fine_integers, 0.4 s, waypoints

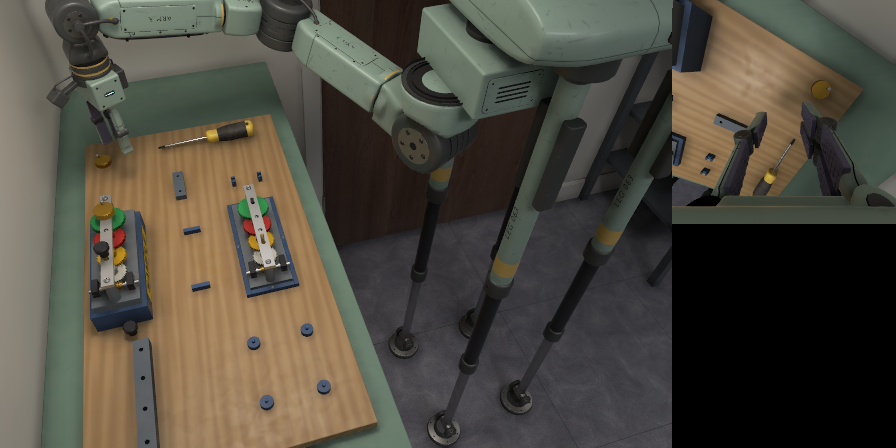R 752 -262 108, -1 1 -100, 42 -91 -2, 44. Base. Camera 634 658 791, -22 -63 -74, -95 33 1
75186,-26192,10756,-30533,-6715,50,4360,0,0,0

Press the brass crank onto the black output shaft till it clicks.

79781,-30315,6616,-27773,-14582,-63,4364,-8,-5,1
